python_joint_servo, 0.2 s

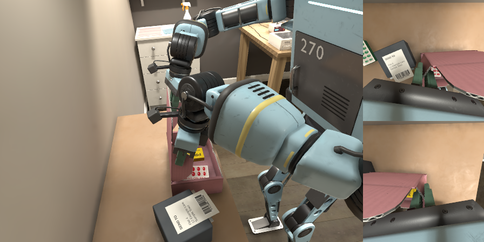R joints 83 34 -79 102 63 -84 57, 505 -134 172, 26 6 -96, 16 -99 -2, 7. L joints 82 27 -76 93 64 -83 41, 529 96 170, 25 -12 -96, -37 -93 2, 7. Torso joints 502. Base. Camera 584 481 579, -14 -79 -60, -97 22 -6
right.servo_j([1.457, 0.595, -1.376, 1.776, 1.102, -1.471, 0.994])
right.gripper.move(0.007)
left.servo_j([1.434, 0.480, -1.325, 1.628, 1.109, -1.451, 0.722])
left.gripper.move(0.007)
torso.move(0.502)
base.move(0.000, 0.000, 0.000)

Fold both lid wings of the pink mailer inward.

right.servo_j([1.475, 0.546, -1.398, 1.758, 1.078, -1.527, 1.179])
right.gripper.move(0.004)
left.servo_j([1.449, 0.437, -1.346, 1.618, 1.074, -1.502, 0.911])
left.gripper.move(0.004)
